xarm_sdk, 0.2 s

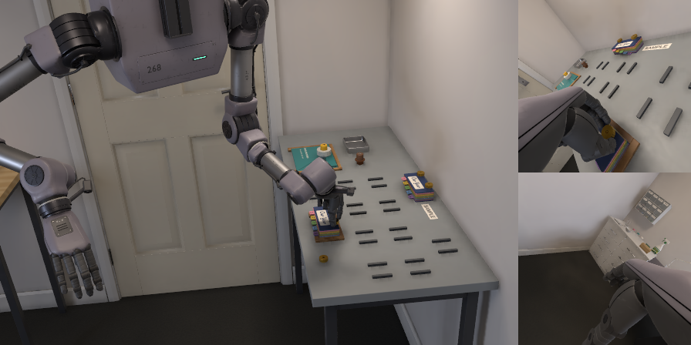R 304 -370 1028, 0 0 -100, 100 0 0, 96, tips 15 -12 123, 26 105 124, 5 106 125, -16 106 122, -40 102 103. L 240 348 851, 0 0 -100, 62 -78 0, 25, tips 15 -27 124, 22 -67 125, 5 -67 125, -11 -40 66, -27 -37 59. Base. Camera 1332 -520 1709, -78 45 -45, 53 84 -8
right.set_servo_cartesian([304.4, -370.2, 1028.3, 180.0, 0.0, 90.0])
right.set_gripper_position(850)
right.move_thumb(15.0, -12.1, 123.1)
right.move_index(25.9, 105.4, 124.4)
right.move_middle(5.0, 106.3, 125.3)
right.move_ring(-16.1, 106.2, 121.7)
right.move_little(-39.7, 102.0, 103.2)
left.set_servo_cartesian([239.9, 347.5, 851.3, 179.9, -0.1, 38.6])
left.set_gripper_position(224)
left.move_thumb(14.8, -26.6, 124.0)
left.move_index(22.2, -66.6, 125.2)
left.move_middle(5.0, -67.2, 124.8)
left.move_ring(-11.3, -39.7, 65.5)
left.move_little(-27.0, -37.5, 59.4)
base.move(0.0, 0.0, 0.0)

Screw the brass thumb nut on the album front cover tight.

right.set_servo_cartesian([304.2, -370.1, 1028.2, 180.0, 0.0, 90.0])
left.set_servo_cartesian([239.9, 347.5, 850.3, 179.9, -0.1, 38.1])
left.set_gripper_position(168)
left.move_thumb(14.8, -27.7, 124.0)
left.move_index(22.2, -65.6, 125.2)
left.move_middle(5.0, -66.2, 124.8)
left.move_ring(-11.5, -39.9, 64.9)
left.move_little(-27.3, -37.3, 59.0)
base.move(0.1, 0.0, 0.0)
